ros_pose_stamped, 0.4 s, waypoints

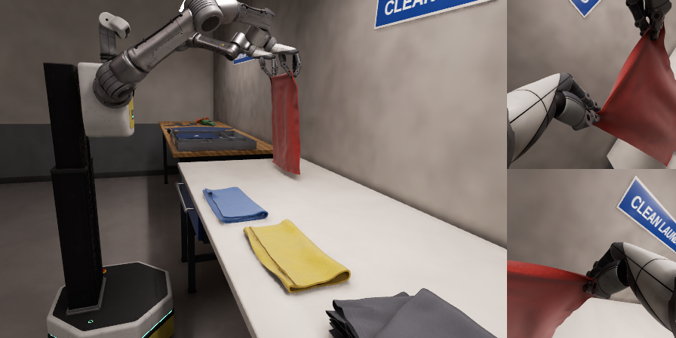R 814 -173 1309, 36 0 -93, 88 -34 34, 0, tips 17 40 135, 24 54 135, 6 54 136, -11 52 131. L 814 69 1310, 37 0 -93, -84 42 -33, 0, tips 17 -41 134, 27 -55 136, 5 -53 137, -11 -51 131. Base. Camera 178 -1455 1227, 33 91 -24, 94 -33 3
right_pose: {position: {x: 0.8144, y: -0.1730, z: 1.3087}, orientation: {x: 0.805, y: 0.564, z: 0.151, w: 0.106}}
right_gripper: {position: 0.0000}
right_thumb: {thumb_x: 0.0167, thumb_y: 0.0400, thumb_z: 0.1352}
right_index: {index_x: 0.0245, index_y: 0.0536, index_z: 0.1355}
right_middle: {middle_x: 0.0061, middle_y: 0.0538, middle_z: 0.1357}
right_ring: {ring_x: -0.0112, ring_y: 0.0517, ring_z: 0.1309}
left_pose: {position: {x: 0.8139, y: 0.0695, z: 1.3099}, orientation: {x: -0.528, y: 0.829, z: -0.101, w: 0.158}}
left_gripper: {position: 0.0000}
left_thumb: {thumb_x: 0.0170, thumb_y: -0.0414, thumb_z: 0.1344}
left_index: {index_x: 0.0271, index_y: -0.0553, index_z: 0.1361}
left_middle: {middle_x: 0.0046, middle_y: -0.0535, middle_z: 0.1366}
left_ring: {ring_x: -0.0112, ring_y: -0.0511, ring_z: 0.1314}
base: {forward: 0.0000, left: 0.0000, turn_left: 0.000}

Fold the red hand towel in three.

right_pose: {position: {x: 0.8163, y: -0.1733, z: 1.3127}, orientation: {x: 0.803, y: 0.564, z: 0.156, w: 0.110}}
right_thumb: {thumb_x: 0.0207, thumb_y: 0.0730, thumb_z: 0.1202}
right_index: {index_x: 0.0204, index_y: 0.0356, index_z: 0.1278}
right_middle: {middle_x: 0.0058, middle_y: 0.0452, middle_z: 0.1312}
right_ring: {ring_x: -0.0112, ring_y: 0.0521, ring_z: 0.1309}
left_pose: {position: {x: 0.8161, y: 0.0702, z: 1.3131}, orientation: {x: -0.528, y: 0.828, z: -0.101, w: 0.160}}
left_thumb: {thumb_x: 0.0210, thumb_y: -0.0714, thumb_z: 0.1204}
left_index: {index_x: 0.0206, index_y: -0.0368, index_z: 0.1279}
left_middle: {middle_x: 0.0055, middle_y: -0.0426, middle_z: 0.1304}
left_ring: {ring_x: -0.0113, ring_y: -0.0518, ring_z: 0.1314}
base: {forward: 0.0001, left: -0.0002, turn_left: 0.000}
